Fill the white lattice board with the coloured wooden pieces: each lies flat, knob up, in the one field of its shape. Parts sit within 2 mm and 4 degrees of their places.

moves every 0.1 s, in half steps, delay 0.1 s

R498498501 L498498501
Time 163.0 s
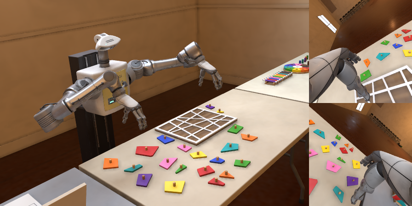C521 R463660602500600500580500440104t509490633i525612635m507613635r489613631e368640585 L567652699500600500420500560104t509510633i525388635m507387635r489387631e548635798

hold
R499500503 L498494501
Re500498500 L499488503e501494497
Re498494501 L499484503e500484500
L497480504e501484497
R498500501e496490500 L496476502e501480497
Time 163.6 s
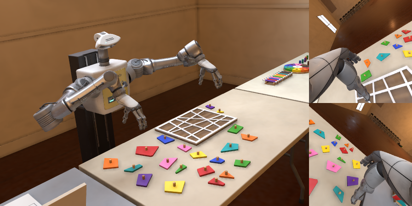C521 R463660602500600500580500440104t509490633i525612635m507613635r489613631e368639585 L567649700500600500420500560104t509510633i525388635m507387635r489387631e548632798

Re494486501 L498472501e501474497
Re494484501 L500466500e502470495
Re494484501 L498466501e502470495
Re495482503 L498464501e501466497
Re495480503 L499460503e499462498
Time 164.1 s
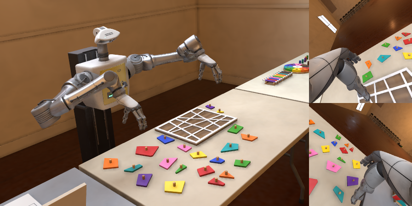C521 R463661602500600500580500440104t509490633i525612635m507613635r489613631e365634585 L567640699500600500420500560104t509510633i525388635m507387635r489387631e548623798

Re495480503 L499456503e501460497
Re495480503 L496456502e501460497
Re495478503 L498454501e501458497
Re495480503 L499454503e501458497
Re495480503 L499452503e501458497
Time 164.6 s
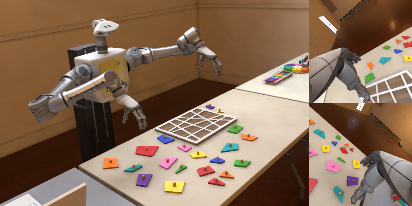C521 R463661602500600500580500440104t509490633i525612635m507613635r489613631e363627586 L567629699500600500420500560104t509510633i525388635m507387635r489387631e548611798

Re497480504 L498454501e502458495
Re497482504 L498456501e502460495
Re497482504 L498456501e501460497
Re497482504 L497458504e501462497
Re497482504 L497460504e501464497
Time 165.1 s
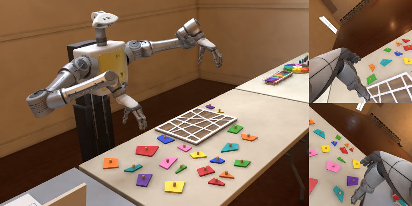C521 R463661602500600500580500440104t509490633i525612635m507613635r489613631e362621587 L567617699500600500420500560104t509510633i525388635m507387635r489387631e548600798

Re497482504 L498464501e501466497
Re500484504 L498466501e501468497
R499496503e500488504 L499470503e501472497
Re499490503 L499474503e498478496
Re501492502 L498478501e502482495
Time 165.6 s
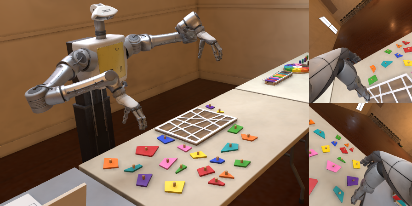C521 R463661602500600500580500440104t509490633i525612635m507613635r489613631e361617588 L567609699500600500420500560104t509510633i525388635m507387635r489387631e548591798

L498482501e502486495
L498486501
L497490504
L497494504
hold
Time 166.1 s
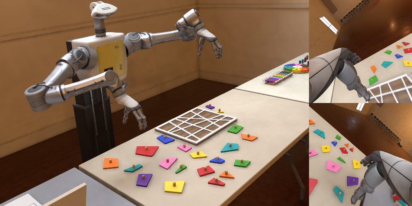C521 R463661602500600500580500440104t509490633i525612635m507613635r489613631e360616588 L567606699500600500420500560104t509510633i525388635m507387635r489387631e548589798

hold
B501502503
B504510513
B508523528
B511537543
B514547556
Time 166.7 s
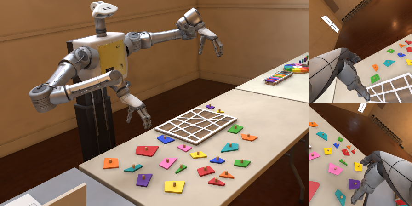C521 R472661606500600501582500443104t509490633i525612635m507613635r489613631e371616590 L570605707501600501417500556104t509510633i525388635m507387635r489387631e549589807

B516554565
B517558569
B517557568
B516552563
B513544555
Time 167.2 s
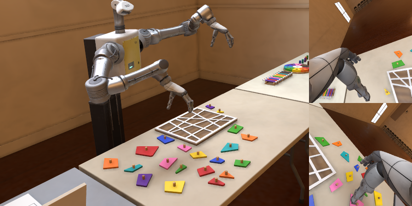C521 R530661652499600500594500467104t509490633i525612635m507613635r489613631e440616610 L600606776500600500406500533104t509510633i525388635m507387635r489387631e551589869

B510534542
B507521526
hold
hold
hold
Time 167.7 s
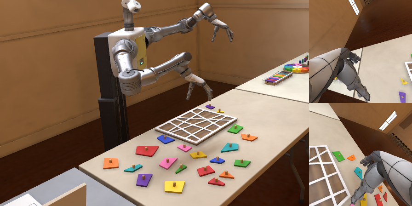C521 R549660674499600499597500477104t509490633i525612635m507613635r489613631e459616620 L605606805500600500403500523104t509510633i525388635m507387635r489387631e548589886

hold
hold
hold
hold
hold
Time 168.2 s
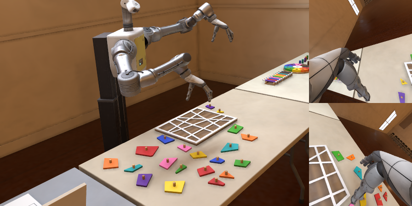C521 R549660674500600500597500477104t509490633i525612635m507613635r489613631e459616620 L605606804500600500403500523104t509510633i525388635m507387635r489387631e548589887

hold
hold
hold
Rr500496501
Rr499475498
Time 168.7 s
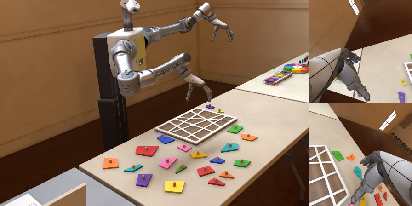C521 R548661673500600500597500477104t509490633i525612635m507613635r489613631e459616620 L605606803500600500403500523104t509510633i525388635m507387635r489387631e548589887

Ri501500500r499439478
Rr500439450
Rr502465446
hold
hold
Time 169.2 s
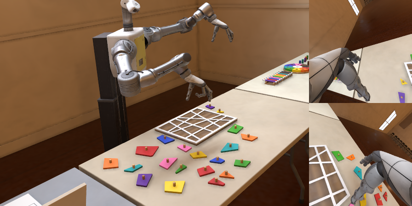C521 R548661673500600500597500477104t509490633i526612635m507613635r489543578e459616620 L605606803500600500403500523104t509510633i525388635m507387635r489387631e548589887

Rr501500496
hold
R498500505504500500500r500500499
R498502517511502499500
R499506532520506498500e506508503
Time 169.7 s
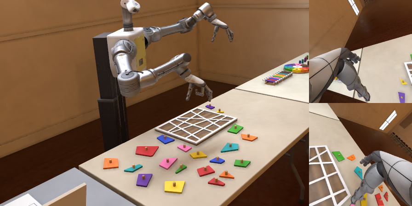C521 R548661675500600504597501476104t509490633i526612635m507613635r489543572e459617620 L605606803500600500403500523104t509510633i525388635m507387635r489387631e548589887

R500508546531508499500e504508503
R499508560543512499500e499514503
R498506572555518500500e498520505
R499500581565522503500e496522505
R500492587575526507500e496524505
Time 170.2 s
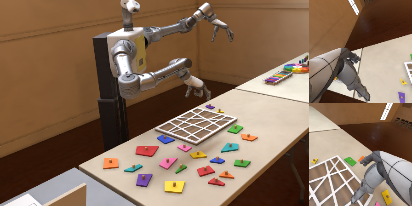C521 R549662693503589545593514466104t509490633i526612635m507613635r489543572e459620621 L605606803500600500403500523104t509510633i525388635m507387635r489387631e548589887

R501482589584532511500e495526507
R506468586594540517500e493530508
R513454577605546525500e493530508
R522440561616550532500e491534509
R536428537627556540500e491538512
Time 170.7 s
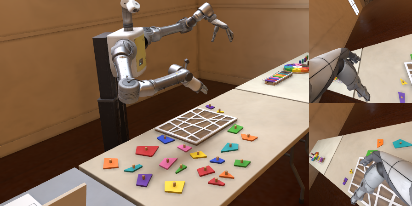C521 R553650717521525595571563468104t509490633i526612635m507613635r489543572e457627623 L605606803500600500403500523104t509510633i525388635m507387635r489387631e548589887

R557420508636562548500e497542515
R576420472642564554500e505540518
R590430439643560556500e512540518
R598448417636558553500
R600474404625554552500
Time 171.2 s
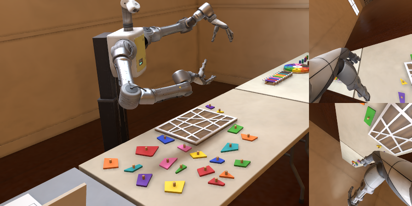C521 R576628705575449542531583545104t509490633i526612635m507613635r489543572e459636626 L604606803500600500403500523104t509510633i525388635m507387635r489387631e548589887

R597496399617552550500e538524520
R591522400610552551500e543520520
R580550406604550552500e546516521
R571574418600550552500
R558590431593550554500
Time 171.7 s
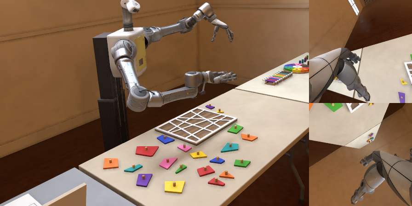C521 R599636678594484469535532588104t509490633i526612635m507613635r489543572e467640630 L605606803500600500403500523104t509510633i525388635m507387635r489387631e548589887

R546598452589548554500
R537598475583544555500
R526592497576540554500e561502528
R519582517569536551500e560502531
R514570533561532549500
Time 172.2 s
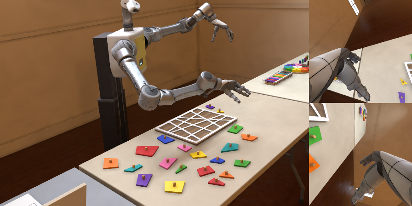C521 R609668670560565453568489572104t509490633i526612635m507613635r489543572e484642638 L605606803500600500403500523104t509510633i525388635m507387635r489387631e548589887

R509556545555526545500
R505542554550522541500
R501530559544518538500
R499520560538514536500e551482527
R495514557532512533500e545480523
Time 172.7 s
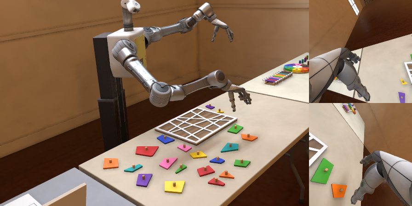C521 R609681686522596481585491552104t509490633i526612635m507613635r489543572e497639646 L605606804500600500403500523104t509510633i525388635m507387635r489387631e548589887

R494508551526510527500e538486523
R493504545521508522500e530492522
R492500536517506518500e526492518
R491500525512504514500
R494498515508502507500
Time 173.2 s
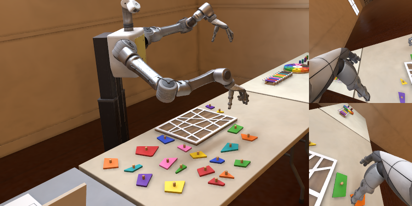C521 R607683697501600498589500545104t509490633i526612635m507613635r489543572e504637650 L605606804500600500403500523104t509510633i525388635m507387635r489387631e548589887

R497498506504500503500
hold
R497498499
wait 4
R496496500
hold
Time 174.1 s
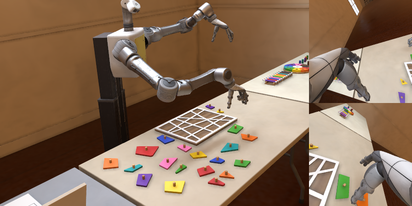C521 R607682698500600500589500545104t509490633i526612635m507613635r489543572e504637650 L605606804500600500403500523104t509510633i525388635m507387635r489387631e548589887

hold
hold
R497512499t501505501i500497501m500497500
R497528499t501508501i500493501m500494500
R497546499t502510500i500490500m500491500
R498558501t502510500i500490499m500490500
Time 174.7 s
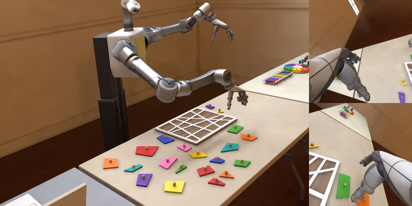C521 R607687698500600500589500545094t510497634i526606636m506608635r489543572e504639651 L605606804500600500403500523104t509510633i525388635m507387635r489387631e548589887

R498570501t502510500i500491499m500489500
R498576501t502510500i500491500m500489500
R497570499t502510500i500491500m500490500
R496560500t502510500i500490500m500490500
R498542501t502510500i500490500m500490500
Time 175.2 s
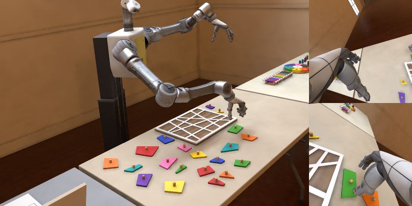C521 R607706698499600500589500545061t512513634i526590635m506591635r489543572e502648656 L605606804500600500403500523104t509510633i525388635m507387635r489387631e548589887

R498528501t502509500i500489500m500489500
R497514499t501509500i500489500m500489500
Rt501509500i500489500m500489500
Rt501508500i500495500m500495500
Rt500502500i500496500m500496500
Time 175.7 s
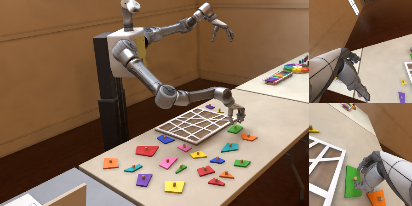C521 R607711699500600500589500545029t515527634i526573635m506573635r489543572e502649658 L605606804500600500403500523104t509510633i525388635m507387635r489387631e548589887

Ri500499500m501500500
R499502498t500501499i500498499m500497499r500500498
R499512498t500500501i500499500m500499500r500500499
R498520501t500503500i500496500m500496500r500500501
R498526501t501504500m500496500r500500501
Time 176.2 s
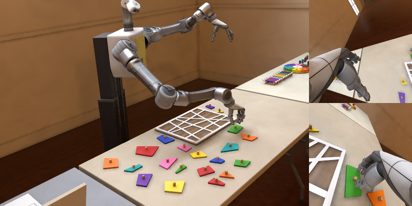C521 R607713698500600500589500545025t515529634i526570635m507571635r489543570e502650659 L605606804500600500403500523104t509510633i525388635m507387635r489387631e548589887

R498524501t501505500i500496500m500495500
R497518499t501504500i500496500m500495500
R497510499t501504500i500496500m500495500
Rt501504500i500495500m500495500
Rt501504500i500496500m500495500
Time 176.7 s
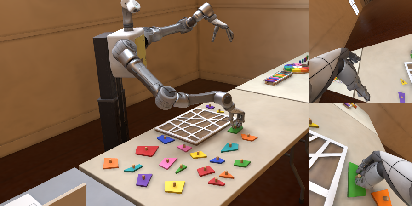C521 R607718698500600500589500545011t516536634i526563635m507563635r489543571e502652661 L605606804500600500403500523104t509510633i525388635m507387635r489387631e548589887

Rt501504500i500495500m500495500
Rt500499500i500495500m500495500
Rt500503499i499499499m500499499r500500499
Rt501505499r500500497
R497492499
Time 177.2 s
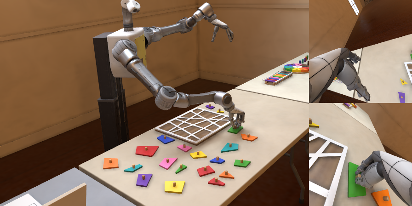C521 R607718699500600500589500545006t516537634i526560635m507558635r489543571e502652661 L605606804500600500403500523104t509510633i525388635m507387635r489387631e548589887

R496474500500496500500t500504499r500501497
R489460497500486500500i500498499
R480456493500470500500
R469458490500454500500
R464464488500444500500
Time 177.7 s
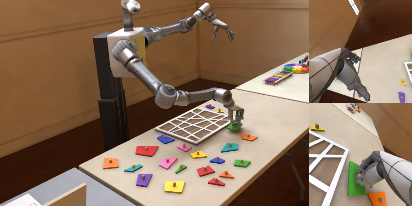C521 R605712698500600500584500554006t517538634i526561635m507560635r489544567e502648656 L605606804500600500403500523104t509510633i525388635m507387635r489387631e548589887

R461470487501438502500
R459478488501436502500
R460480490503436501500
R459484488501438502500
R459486488501438502500
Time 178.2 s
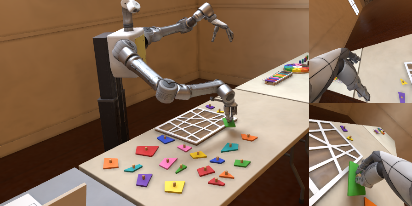C521 R594705695501600500537500593006t517538634i526561635m507560635r489544567e504637650 L605606804500600500403500523104t509510633i525388635m507387635r489387631e548589887

R459488488501436502500
R460490490501436502500
R460492490499436503500
R459494488499436503500e531482524
R459496488499436503500e530482522
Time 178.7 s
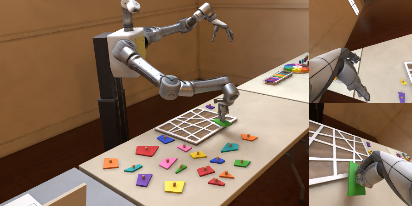C521 R584703692501600500480500598006t517538634i526561635m507560635r489544567e509633653 L605606804500600500403500523104t509510633i525388635m507387635r489387631e548589887

R459498488501436502500e526488522
R459500488501436502500
R459498488498438501500
R458500489498438501500
R459502488498436501500
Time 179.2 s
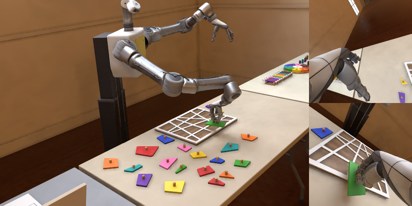C521 R574703689501600500430501571006t517538634i526561635m507560635r489544567e512631655 L605606804500600500403500523104t509510633i525388635m507387635r489387631e548589887

R460504490499436503500e513490511
R460504490498436501500e515476503
R459504488498436501500e514466497
R458506486498438501500e511466494
R459510488501438502500e508480498
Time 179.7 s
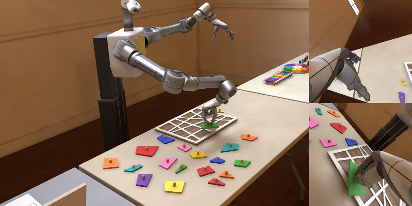C521 R564705686501600500402501520006t517538634i526561635m507560635r489544567e514625653 L605606804500600500403500523104t509510633i525388635m507387635r489387631e548589887

R462512489501442502500e508478498
R466512491500450500500e508480498
R473512492498460501500
R481516494498472501500
R487516498500484500500
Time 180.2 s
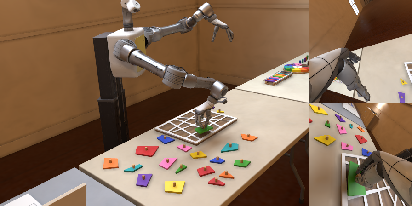C521 R555708683500600500404500474006t517538634i526561635m507560635r489544567e514621651 L605606804500600500403500523104t509510633i525388635m507387635r489387631e548589887

hold
R497500499500498500500
hold
hold
R496502500495500498500
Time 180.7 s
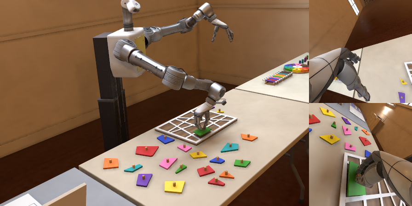C521 R554710683500600500405500469006t517538634i526561635m507560635r489544567e514622651 L605606804500600500403500523104t509510633i525388635m507387635r489387631e548589887

R496504500490498494500
R495504503487498493500
R496504505487500493500
R496506505491500496500
R496506502
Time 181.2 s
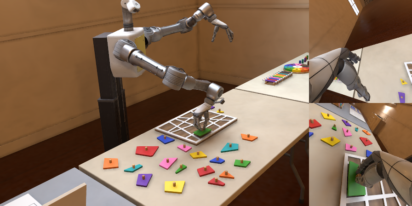C521 R554712683504599491405501468006t517538634i526561635m507560635r489544567e515623653 L605606804500600500403500523104t509510633i525388635m507387635r489387631e548589887

R497506504
R498506505
R498506501505500502500
R500508496512500505500
R501510493515500506500
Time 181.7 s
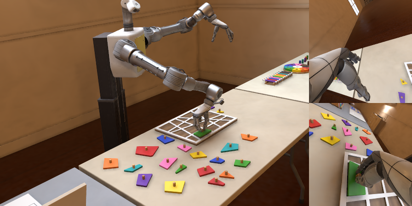C521 R554714684504600492405501468005t517539634i526561635m507560635r489544567e514624653 L605606804500600500403500523104t509510633i525388635m507387635r489387631e548589887

R501510493515500506500
R500506496
hold
Rt499502499i499498500m500498499r500500499
hold
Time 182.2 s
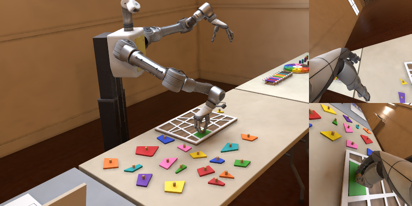C521 R554716683500600500405500468005t517539634i526561635m507559635r489544567e514625653 L604606804500600500403500523104t509510633i525388635m507387635r489387631e548589887

Rt499502500i500499500
Rt500501500m500499500
Rt500501500i500500499m500501500r500500501
Rt500500499i500501499
Rt500499500i500501500m500502500
Rt500498500i500502500m500502500
Rt499497500i500503500m500504500
Rt499494500i500507500m500509500r500500501
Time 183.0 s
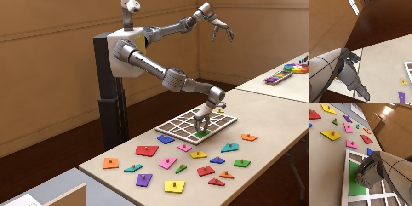C521 R554716683500600500405500468009t516537634i526563635m507562635r489544567e514625653 L605606804500600500403500523104t509510633i525388635m507387635r489387631e548589887

Rr500499503
hold
Rr500500502
Rt500499500r500500501
R497496499r500500501
R497480499
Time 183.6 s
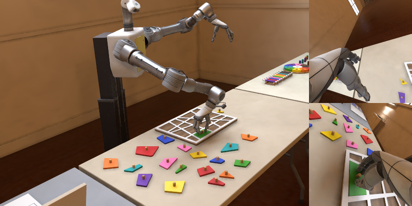C521 R554716683500600500405500468023t515531634i526570635m507570635r489544571e514625653 L605606804500600500403500523104t509510633i525388635m507387635r489387631e548589887

R495464498
R478456489
R453458478
R428468464
R411482455
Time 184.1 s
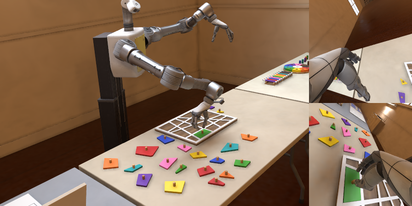C521 R550708681501600500405500468023t515531634i526570635m507570635r489544571e510620647 L605606804500600500403500523104t509510633i525388635m507387635r489387631e548589887

R402490451501502502500e436476442
R400496450
R402498451
R402500451
R402498451
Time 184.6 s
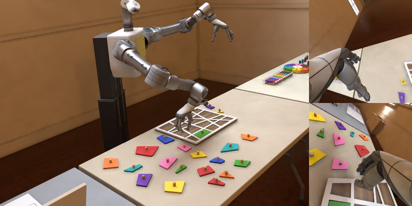C521 R522705667501600500405501468023t515531634i526570635m507570635r489544571e486612628 L605606803500600500403500523104t509510633i525388635m507387635r489387631e548589887

R401498452
R401500452498502501500
R402500454
R403498453
R403498453
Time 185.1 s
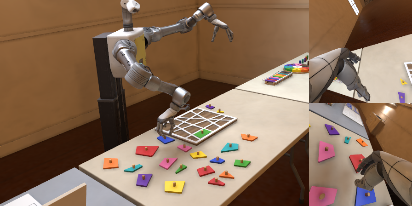C521 R496705654501600500405500469023t515531634i526570635m507570635r489544571e464604619 L604606803500600500403500523104t509510633i525388635m507387635r489387631e548589887

R402498451501502502500
R402498451
R401498452
R402498454
R403498453
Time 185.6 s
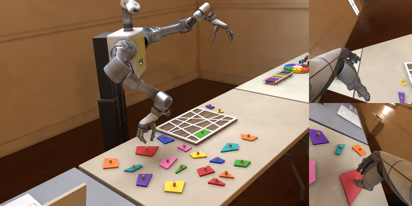C521 R470705641500600500405500470023t515531634i526570635m507570635r489544571e442593617 L604606803500600500403500523104t509510633i525388635m507387635r489387631e548589887

R403498453500502500500
R402500454
R402500454
R403504453
R406508454
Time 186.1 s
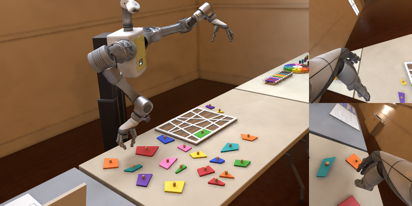C521 R444705628500600501404500471023t515531634i526570635m507570635r489544571e427580619 L604606803500600500403500523104t509510633i525388635m507387635r489387631e548589886

R417512461
R433516469
R454520479
R471520489498502501500
R486512496
